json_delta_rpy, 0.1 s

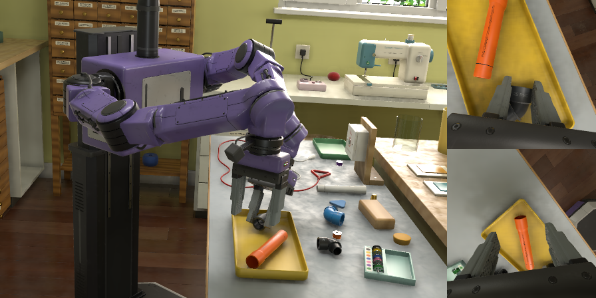R 654 -325 123, 1 -7 -100, -99 -14 0, 70. L 577 -178 31, 7 -52 -85, -99 -14 0, 32. Base. Camera 1186 -1180 573, -56 77 -31, 80 60 6

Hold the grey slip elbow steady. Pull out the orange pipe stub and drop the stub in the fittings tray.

{"right": {"position": {"x": -0.6, "y": -0.4, "z": 0.1}}, "left": {"grip": 0.00}}
